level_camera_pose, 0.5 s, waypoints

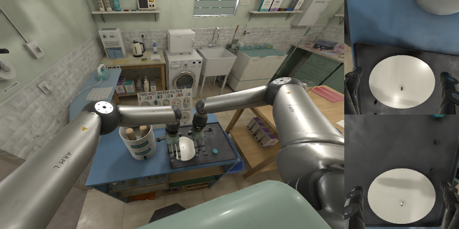R 151 689 406, 1 100 0, 23 0 -97, 126, tips 0 -76 145, 23 103 129, 0 74 147, -23 103 129. L 2 685 370, 0 100 0, -22 0 98, 126, tips 0 76 145, 23 -103 129, 0 -74 147, -23 -103 129. Base. Head -16 46. Camera 1619, 0 72 69, 100 0 0
R538672351501600500523500403126t500500500i500500500m500500500r500500500 L500671342500600500478500598126t500500500i500500500m500500500r500500500 B500500500 E500500

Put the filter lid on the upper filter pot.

R537687353495600499524500403126i500499501m500499500r500499501 L502687345505600501478500598126i500501500r500501500
